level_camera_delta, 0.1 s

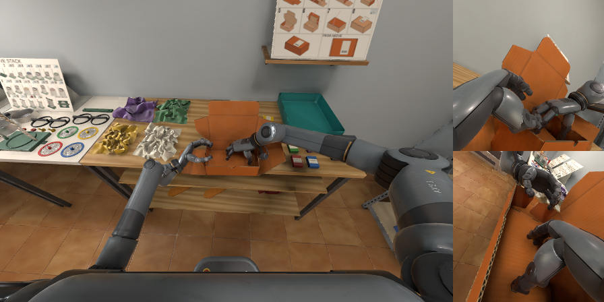R 61 576 430, -1 100 0, -94 -1 33, 87, tips 18 -3 123, 29 102 124, 6 99 125, -18 103 121. L -75 511 425, 99 12 7, 1 42 -91, 43, tips 21 -20 123, 27 -80 125, 6 -81 124, -16 -82 121. Base. Head 0 50. Camera 1398, 0 77 64, 100 0 0

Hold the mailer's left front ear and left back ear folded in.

R500450498499500499478t499514500i499488500m500490499r501489500 L501507500500500499507t495507500i500500500m500500500r500500500
